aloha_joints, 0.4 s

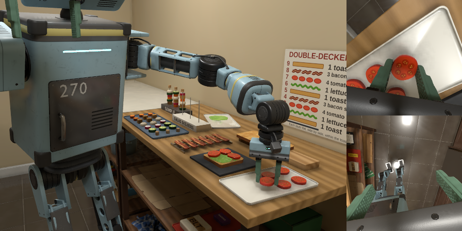R joints -11 141 48 102 -41 92 -135, 360 -240 467, 0 0 -100, 0 -100 0, 110. L joints 92 25 -104 48 97 -71 -45, 605 276 38, 1 -1 -100, -93 -37 0, 42. Torso joints 508. Base. Camera 965 -525 457, -66 71 -25, 73 68 0
[1.600, 0.437, -1.820, 0.844, 1.688, -1.244, -0.788, 0.38, -0.188, 2.468, 0.844, 1.787, -0.711, 1.609, -2.360, 1.00, 0.508, 0.000, 0.000, 0.000]

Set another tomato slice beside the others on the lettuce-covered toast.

[1.682, 0.727, -1.848, 1.374, 1.590, -1.248, -0.510, 0.37, -0.187, 2.468, 0.844, 1.789, -0.711, 1.609, -2.359, 1.00, 0.508, 0.000, 0.000, 0.000]
